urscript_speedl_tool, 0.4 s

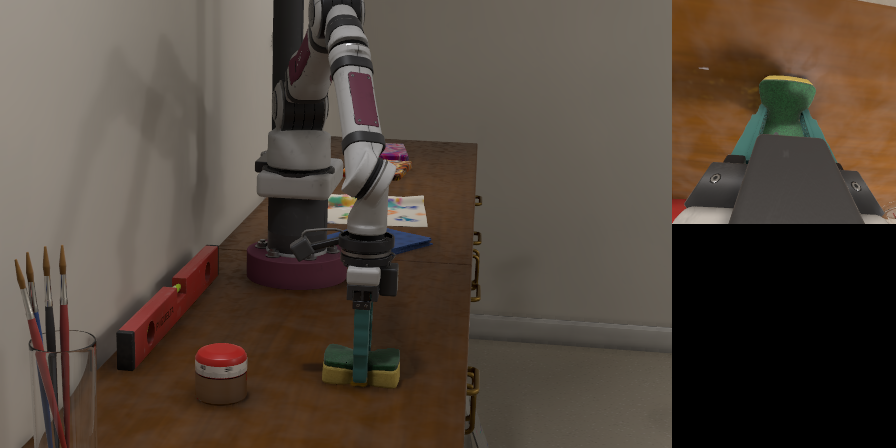R 47 492 1266, 0 100 0, -11 0 -99, 46. Camera 509, 1 24 97, 100 -3 0

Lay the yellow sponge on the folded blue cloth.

speedl(in_tool([0.003, -0.088, 0.000, 0.00, 0.00, 0.00]), a=5)
rq_move(115)
